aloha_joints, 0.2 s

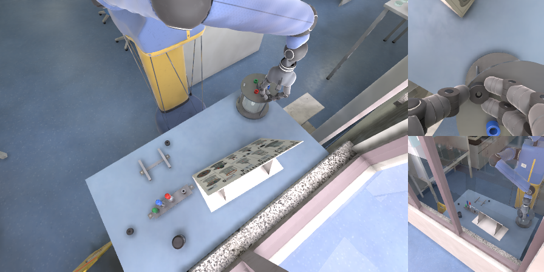R joints 111 -1 -114 96 -63 18 -23, 679 207 193, 0 1 -100, -86 -51 0, 16, tips 0 -19 176, 15 20 177, -15 19 178. Torso joints 788. Base. Camera 962 -373 922, -35 24 -90, 55 83 0
[1.936, -0.021, -1.987, 1.684, -1.105, 0.314, -0.405, 0.10, 0.000, -0.019, 0.176, 0.015, 0.020, 0.177, -0.015, 0.019, 0.178, 0.788, 0.000, 0.000, 0.000]

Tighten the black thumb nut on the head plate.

[1.915, -0.010, -1.958, 1.680, -1.140, 0.297, -0.036, 0.01, 0.000, -0.001, 0.168, 0.015, 0.006, 0.173, -0.015, 0.004, 0.173, 0.789, 0.000, 0.000, 0.000]
